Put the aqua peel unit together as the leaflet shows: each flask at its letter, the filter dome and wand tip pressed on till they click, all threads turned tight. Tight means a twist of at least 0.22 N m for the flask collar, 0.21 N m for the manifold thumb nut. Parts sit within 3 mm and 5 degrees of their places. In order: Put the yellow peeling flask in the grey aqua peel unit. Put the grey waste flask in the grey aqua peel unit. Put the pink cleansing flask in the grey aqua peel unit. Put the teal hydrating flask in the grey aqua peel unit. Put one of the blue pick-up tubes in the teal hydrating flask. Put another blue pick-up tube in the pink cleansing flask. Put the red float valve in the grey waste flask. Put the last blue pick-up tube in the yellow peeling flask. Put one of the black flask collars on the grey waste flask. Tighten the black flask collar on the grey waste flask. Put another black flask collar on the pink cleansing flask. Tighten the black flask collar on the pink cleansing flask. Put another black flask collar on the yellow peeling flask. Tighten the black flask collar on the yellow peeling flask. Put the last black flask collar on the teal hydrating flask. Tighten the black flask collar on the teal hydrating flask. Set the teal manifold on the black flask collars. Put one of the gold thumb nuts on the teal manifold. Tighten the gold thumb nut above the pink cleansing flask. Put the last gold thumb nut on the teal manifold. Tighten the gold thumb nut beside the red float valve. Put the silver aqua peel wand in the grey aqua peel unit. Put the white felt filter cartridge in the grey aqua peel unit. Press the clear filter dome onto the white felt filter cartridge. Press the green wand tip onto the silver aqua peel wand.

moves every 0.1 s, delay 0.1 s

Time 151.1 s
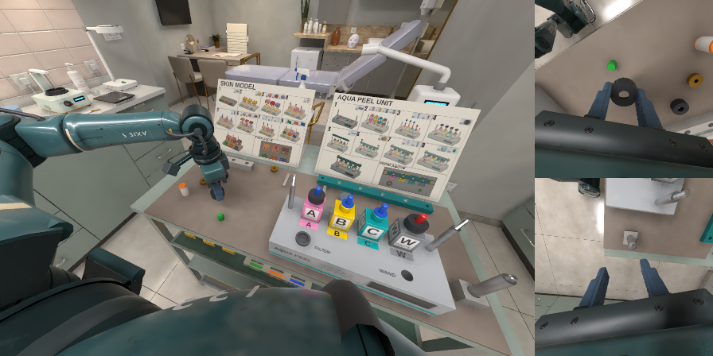C543 R612570271500600500502500600049e633534201 L468600335499600500450499586036e397541311

L548463488500475500500
L548464488500475500500
L547464487500475500500
L547464487500475500500
L548463487500476499500
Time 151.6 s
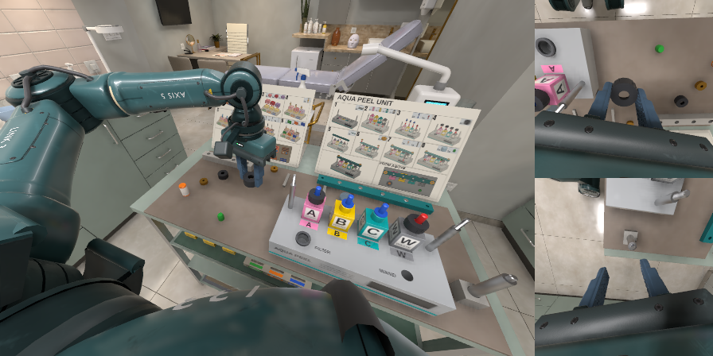C543 R612570271500600500502500600049e633534202 L492582329499600500419499559036e420531324

L547463487500476499500
L547463488500476500500e548471501
L547463488500476500500e549470496
L548464487500475500500e548472492
L548466487500475499500e548475488
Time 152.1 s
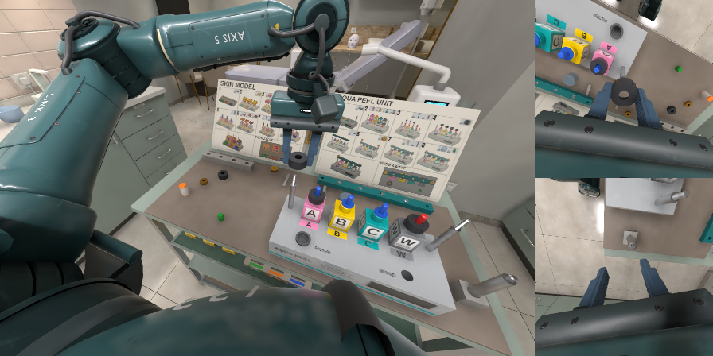C543 R612570271500600500502500600049e633534202 L517562322498600500402498518036e446516326

L549474487500476499500
L548488487500476500500
R500500500 L538518491500476500500
L524545495501476499500
L511559498501476499500
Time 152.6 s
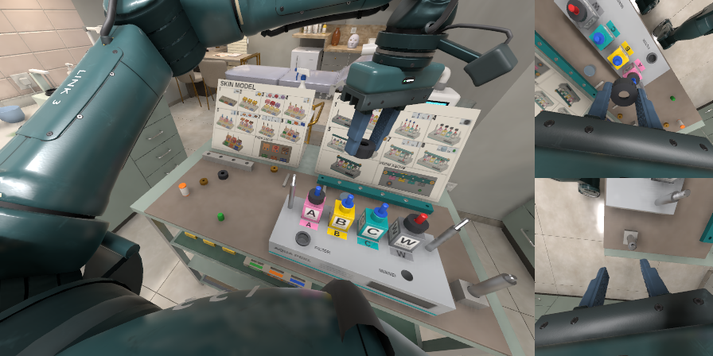C543 R612570271500600500502500600049e633534202 L544552315498600500405498467036e471508320

L505559499500477500500
L502549500500484500500
L500534500500493500500
L499517500500498499500
L500506500
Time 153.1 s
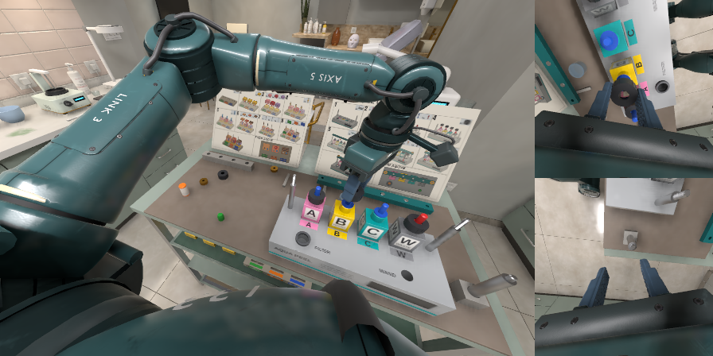C543 R612570271500600500502500600049e633534201 L548579314498600501421499439036e474518323

L500501501500500500500
hold
hold
L500501500
L499503500
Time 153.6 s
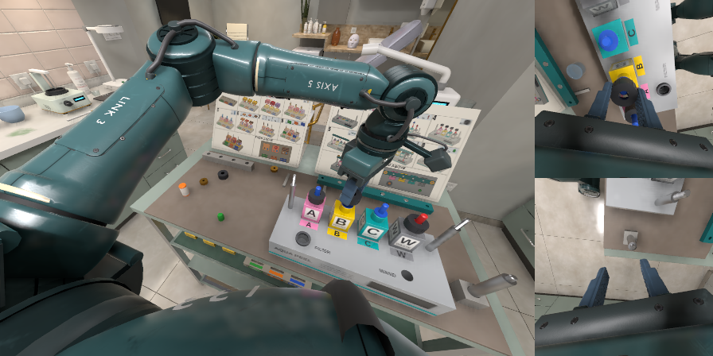C543 R612570271500600500502500600049e633534201 L548580314499600501421499438036e474518323

L499505500
L500505500
L500506500
L500506500
L500506500
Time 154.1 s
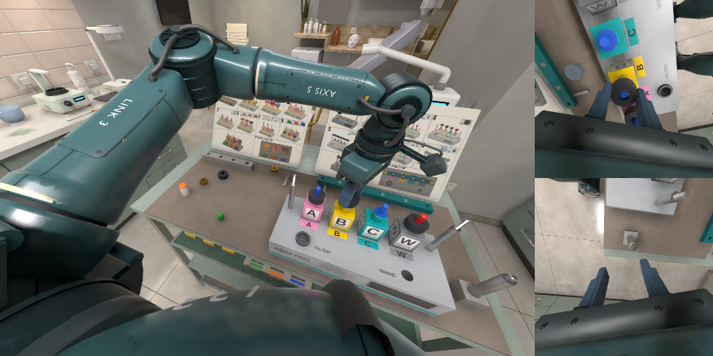C543 R612570271500600500502500600049e633534201 L547583314498600501421499438036e474519324

L500505500
L500506500
L500506500
L500505500
hold
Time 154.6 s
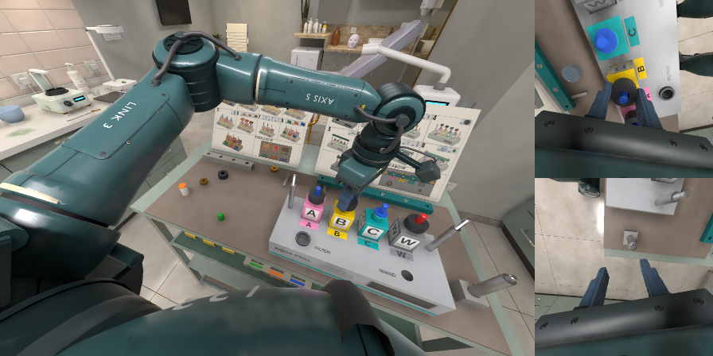C543 R612570271500600500502500600049e633534202 L547586314499600501421499438036e474521324

L500500500
hold
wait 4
L500500500500504500500
L500501500500523500500
L500501500500543500500
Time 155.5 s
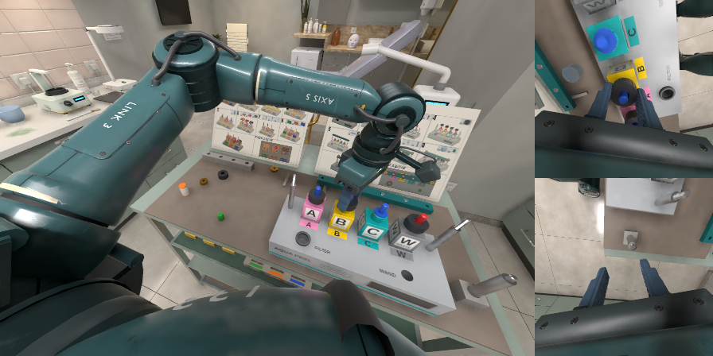C543 R612570271500600500502500600049e633534201 L547586314499600501421499439036e474521324

L500501500500553500500
L500501500500556500500
L500501500500556501500
L500501500500556501500
L499501500500556500500
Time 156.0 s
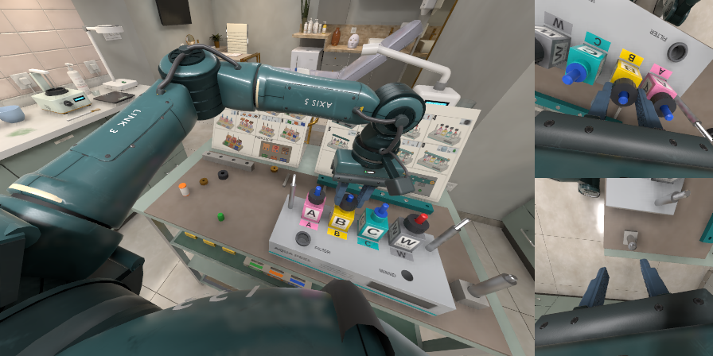C543 R612570271500600500502500600049e633534201 L548586314499600501404498529036e474525325

L499501500500556500500
L499501500500555501500
L500501501500555501500
L499501501500556501500
L499501501500556500500
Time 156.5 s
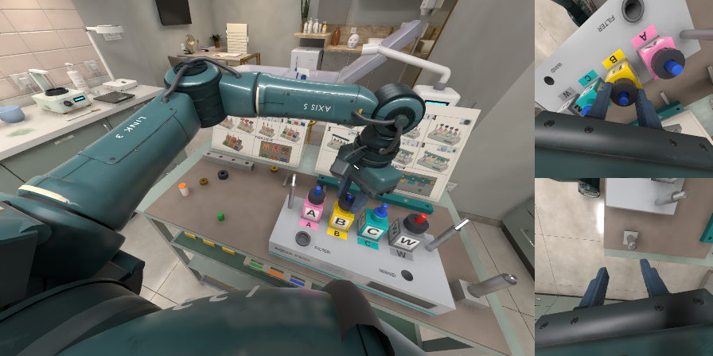C543 R612570271500600500502500600049e633534202 L548586314499600501476499597036e474529326

L499501501500556500500
L499501500500556501500
L500501500500556501500
L500501500500556501500e500502500
L499501501500555500500
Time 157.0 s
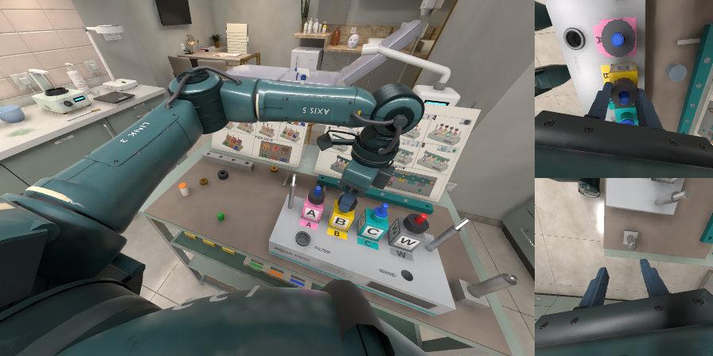C543 R612570271500600500502500600049e633534201 L548586314499600501564500577036e474533327

L499501501500555500500
L500501501500556500500
L500501500500556500500
L500501500501556500500
L500501500501556500500
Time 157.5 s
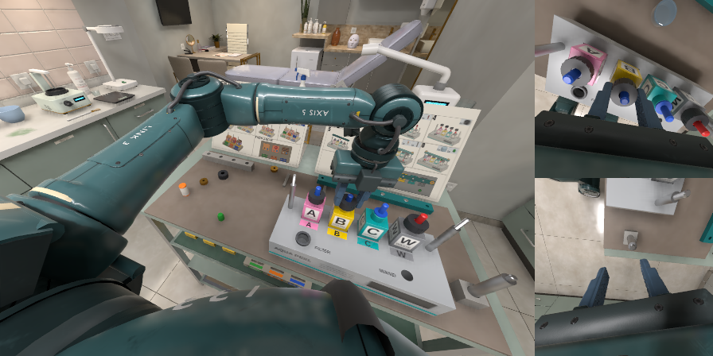C543 R612570271500600500502500600049e633534202 L548586314499600500599501484036e474535327

L500501501500556501500
L500501501500556501500
L500501501500555500500
L500501500500552500500
L500501500500533500500
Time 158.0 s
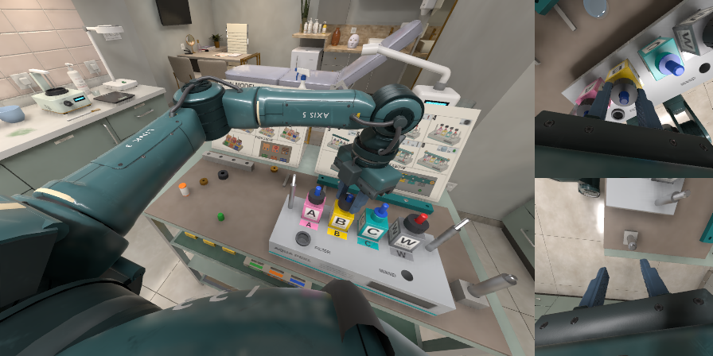C543 R612570271500600500502500600049e633534202 L548586314498600501526501404036e474536327

L500501500500512500500
hold
hold
L500501500500500500511
hold
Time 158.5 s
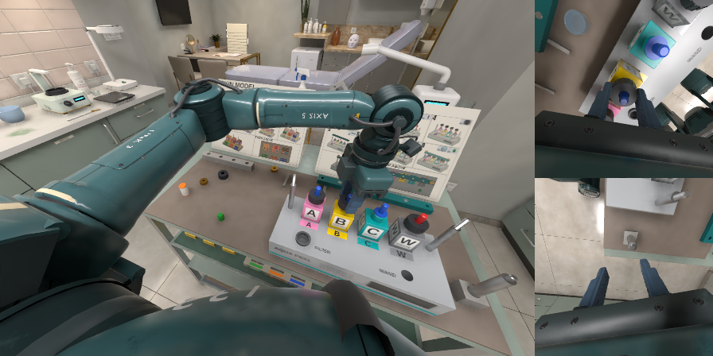C543 R612570271500600500502500600049e633534202 L548586314499600501497501400036e474537327

hold
hold
L500500500500496500500
L500500500500475500500
L501500500500452500500e501493499
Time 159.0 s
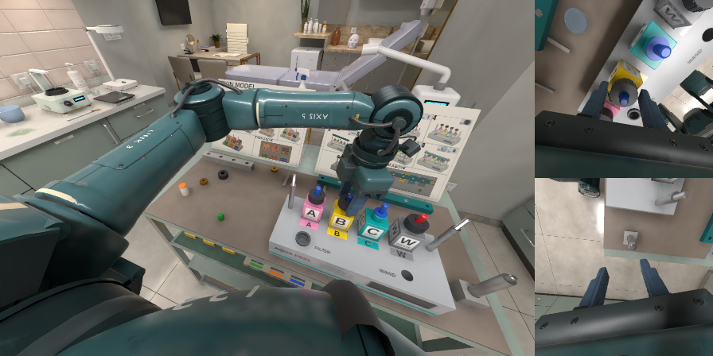C543 R612570271500600500502500600049e633534201 L547587314499600501499501400047e474537327

L501500500500442500500
L500499500500441500500
L499500500500440500500
L500500500500440500500
L500500500500440500500
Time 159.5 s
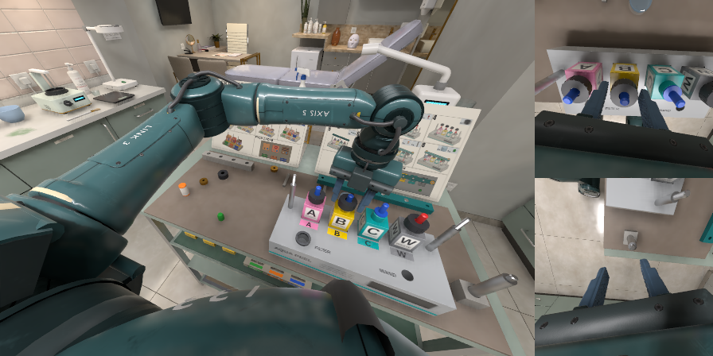C543 R612570271500600500502500600049e633534202 L548586314498600501584502446047e474534327

L500500500500440500500
L500500500501440500500
L500499500501440500500
L500500500500440500500
L500500500500440499500
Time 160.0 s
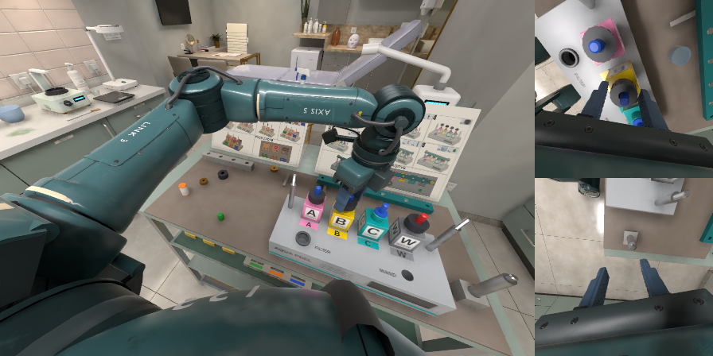C543 R612570271500600500502500600049e633534202 L548586314498600501579501561047e474532327

L500500500500440499500
L500500500500440500500
L500500500500439500500
L500500500500439500500
L500500500500440500500
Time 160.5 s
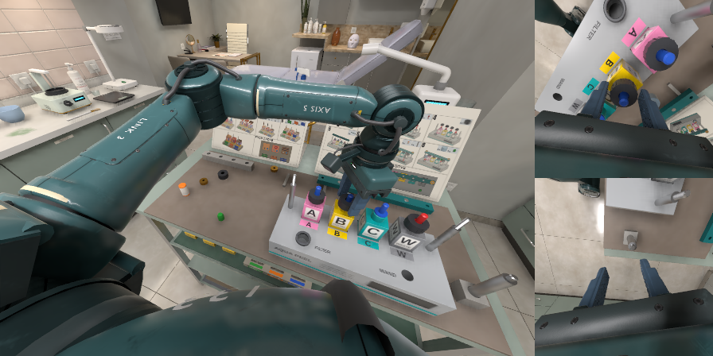C543 R612570271500600500502500600049e633534202 L548586314499600501478499598047e474530326

L500499500500440500500
L500500500500440500500
L500500500500440500500e501490498
L501500500500440500500
L500500500500444500482
